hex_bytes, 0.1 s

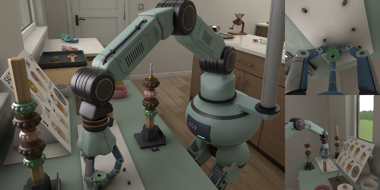R -108 432 505, 0 100 0, 73 0 -68, 44, tips 0 -28 146, 27 16 146, -27 16 146. Camera 460, 0 37 93, 100 -1 0

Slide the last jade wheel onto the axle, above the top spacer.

8377EF754800800800CAA800800800800800800800800800
